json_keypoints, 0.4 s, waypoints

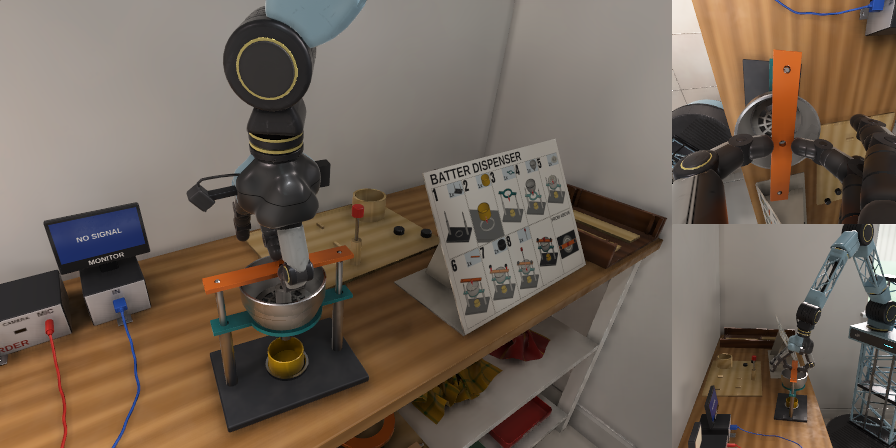R 702 -1 203, 9 -14 -99, 72 -67 16, 20, tips 0 -25 158, 30 94 176, 0 19 161, -30 105 172. Camera 465 406 520, 32 -82 -47, -93 -37 2
{"arm": {"points": [691.1, 15.6, 320.9, 687.7, 12.6, 199.3, 716.6, -14.5, 205.8], "thumb": [0.0, -24.8, 158.4], "index": [30.3, 94.5, 175.7], "middle": [0.0, 18.7, 160.5], "ring": [-30.3, 105.3, 172.0]}}

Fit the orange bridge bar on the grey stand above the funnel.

{"arm": {"points": [690.6, 15.6, 313.7, 692.5, 7.7, 193.3, 710.9, -9.5, 197.4], "thumb": [0.0, -15.8, 154.3], "index": [30.3, 95.3, 175.5], "middle": [0.0, 4.4, 152.5], "ring": [-30.3, 107.3, 170.5]}}
